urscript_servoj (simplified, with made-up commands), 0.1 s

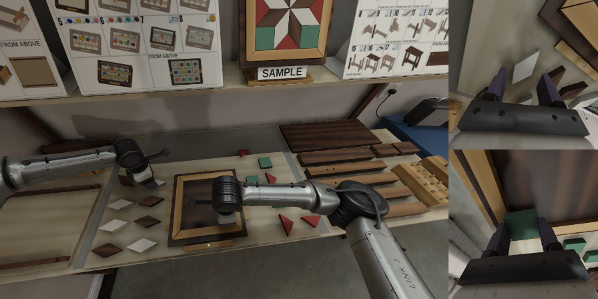R joints 73 16 -87 114 75 -95 -6, 388 16 75, 0 0 -100, 98 21 0, 53. L joints 104 56 -124 105 92 -66 -8, 498 332 68, 1 -1 -100, -82 -58 0, 56. Torso joints 353. Base. Head 5 51. Camera 236 7 617, 63 6 -78, 9 -100 0
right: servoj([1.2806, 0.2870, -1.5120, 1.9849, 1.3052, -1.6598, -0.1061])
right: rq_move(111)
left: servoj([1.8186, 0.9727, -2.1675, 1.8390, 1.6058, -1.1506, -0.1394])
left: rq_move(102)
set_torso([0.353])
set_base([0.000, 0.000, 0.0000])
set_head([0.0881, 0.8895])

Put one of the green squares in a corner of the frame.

right: servoj([1.2782, 0.2870, -1.5144, 1.9807, 1.3013, -1.6570, -0.1098])
right: rq_move(135)
left: servoj([1.8144, 0.9718, -2.1679, 1.8376, 1.6032, -1.1473, -0.1475])
set_base([0.000, 0.000, -0.0002])
